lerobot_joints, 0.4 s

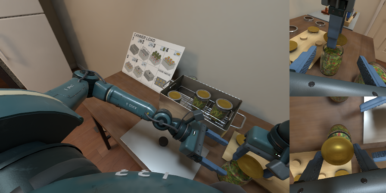R joints 73 43 -73 122 -98 100 -100, 369 -143 141, -1 1 -100, 7 100 1, 64. L joints 65 41 -97 118 -81 6 -38, 351 -70 136, 8 -96 -27, -100 -8 -1, 87. Torso joints 407. Base. Head 33 43. Camera 98 46 520, 61 40 -68, 55 -83 0
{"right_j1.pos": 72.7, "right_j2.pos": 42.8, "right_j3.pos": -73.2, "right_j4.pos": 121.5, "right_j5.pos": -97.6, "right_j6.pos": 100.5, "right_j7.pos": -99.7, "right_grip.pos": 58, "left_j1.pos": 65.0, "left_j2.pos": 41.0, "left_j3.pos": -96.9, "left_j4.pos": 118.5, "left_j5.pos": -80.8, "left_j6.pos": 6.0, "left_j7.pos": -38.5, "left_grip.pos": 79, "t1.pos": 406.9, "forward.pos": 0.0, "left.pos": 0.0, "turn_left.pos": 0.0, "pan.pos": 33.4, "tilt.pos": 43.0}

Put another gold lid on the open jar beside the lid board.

{"right_j1.pos": 69.9, "right_j2.pos": 42.5, "right_j3.pos": -75.4, "right_j4.pos": 121.3, "right_j5.pos": -101.5, "right_j6.pos": 97.9, "right_j7.pos": -99.7, "right_grip.pos": 46, "left_j1.pos": 65.0, "left_j2.pos": 41.0, "left_j3.pos": -96.8, "left_j4.pos": 118.5, "left_j5.pos": -80.8, "left_j6.pos": 6.0, "left_j7.pos": -38.5, "left_grip.pos": 79, "t1.pos": 406.9, "forward.pos": 0.0, "left.pos": 0.0, "turn_left.pos": 0.0, "pan.pos": 33.2, "tilt.pos": 43.0}
